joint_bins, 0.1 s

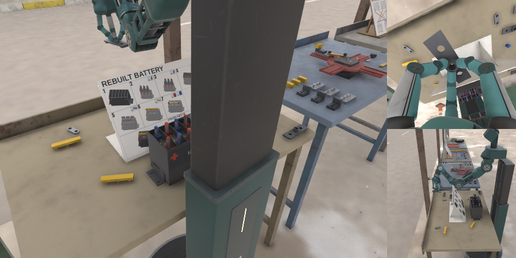R joints 11 46 93 24 -112 148, 579 -69 346, -7 -10 -99, -82 -57 12, 15, tips 0 -16 151, 16 9 152, -12 7 151. Torso joints 825. Base. Camera -429 407 664, 62 -54 -57, -66 -75 1

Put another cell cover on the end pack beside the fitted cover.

128 128 130 128 127 128 56 128 128 128 128 128 129 128 128 128 128 126 128 127
